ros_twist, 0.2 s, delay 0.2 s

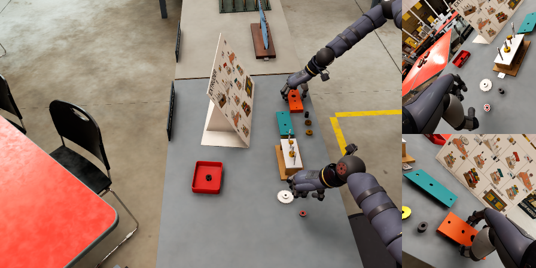R 490 -347 863, 0 0 -100, 97 25 0, 48, tips 15 16 124, 24 79 125, 6 79 125, -10 40 64, -21 39 58. L 420 228 950, 0 0 -100, -96 27 0, 25, tips 17 -19 107, 16 -76 108, 6 -44 75, -10 -40 66, -21 -39 60. Base. Camera 488 973 1923, 23 -68 -70, -96 -25 -7

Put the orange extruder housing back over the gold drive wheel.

right_twist: {linear: {x: -0.001, y: 0.010, z: 0.061}, angular: {x: 0.00, y: 0.00, z: 0.00}}
right_gripper: {position: 0.033}
right_thumb: {thumb_x: 0.000, thumb_y: 0.000, thumb_z: 0.000}
right_index: {index_x: 0.000, index_y: 0.000, index_z: 0.000}
right_middle: {middle_x: 0.000, middle_y: 0.000, middle_z: 0.000}
right_ring: {ring_x: 0.000, ring_y: -0.002, ring_z: -0.007}
right_little: {little_x: -0.003, little_y: 0.000, little_z: -0.008}
left_twist: {linear: {x: 0.000, y: 0.000, z: 0.000}, angular: {x: 0.00, y: 0.00, z: 0.00}}
left_gripper: {position: 0.019}
left_thumb: {thumb_x: 0.005, thumb_y: 0.001, thumb_z: 0.004}
left_index: {index_x: -0.003, index_y: 0.006, index_z: 0.005}
left_middle: {middle_x: 0.000, middle_y: 0.000, middle_z: 0.005}
left_ring: {ring_x: 0.000, ring_y: 0.000, ring_z: 0.007}
left_little: {little_x: 0.000, little_y: 0.005, little_z: 0.005}
cmd_vel: {linear: {x: 0.000, y: 0.000}, angular: {z: 0.00}}
